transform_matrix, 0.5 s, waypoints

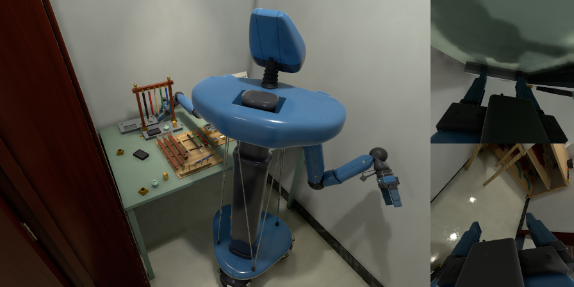R -1 -639 917, -61 -46 -64, -71 -3 70, 94. L 283 848 832, -65 51 -56, -61 -79 -1, 60. Base. Camera -1022 -232 1851, 72 33 -61, 42 -91 -1
right matrix: 0.346 -0.712 -0.611 -0.001 -0.885 -0.033 -0.463 -0.639 0.310 0.701 -0.642 0.917; gripper: 0.094
left matrix: 0.454 -0.607 -0.652 0.283 -0.335 -0.794 0.507 0.848 -0.826 -0.011 -0.564 0.832; gripper: 0.060
base: 0.000 0.000 0.000

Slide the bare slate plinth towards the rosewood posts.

right matrix: 0.346 -0.713 -0.609 -0.003 -0.884 -0.030 -0.466 -0.636 0.315 0.700 -0.641 0.920
left matrix: 0.422 -0.602 -0.678 0.266 -0.317 -0.799 0.511 0.859 -0.850 -0.001 -0.527 0.826
base: -0.001 0.001 0.003
